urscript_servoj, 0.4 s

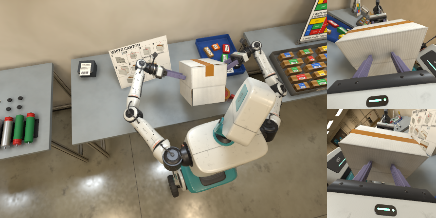R joints 68 49 -49 62 -39 100 -33, 499 -215 301, -19 94 -29, 73 -6 -68, 70. L joints 80 27 -69 55 -34 88 -36, 520 22 300, -34 -89 -29, -73 6 68, 70. Torso joints 400. Base. Camera -86 336 1264, 40 -13 -91, -29 -96 1
servoj([1.1834, 0.8583, -0.8596, 1.0887, -0.6855, 1.7394, -0.5824]) # right
rq_move(116) # right
servoj([1.3903, 0.4706, -1.2064, 0.9686, -0.5954, 1.5317, -0.6215]) # left
rq_move(115) # left
set_torso([0.400])
set_base([0.000, 0.000, 0.0000])

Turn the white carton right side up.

servoj([1.0898, 0.9047, -0.8390, 1.1548, -0.5203, 1.6151, -0.3329]) # right
servoj([1.3131, 0.5232, -1.1790, 1.0560, -0.4629, 1.4137, -0.3721]) # left
set_base([0.000, 0.000, -0.0001])
